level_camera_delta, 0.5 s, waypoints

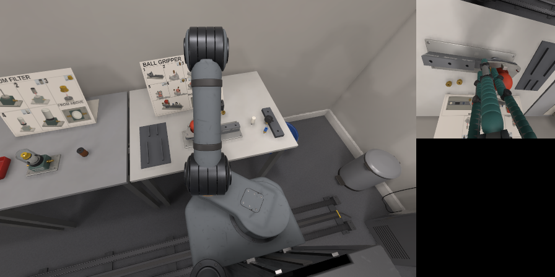R -7 732 502, 0 100 0, -41 0 -91, 27. Camera 843, 0 85 52, 100 0 0

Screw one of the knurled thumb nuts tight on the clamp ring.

R501492500500447500503
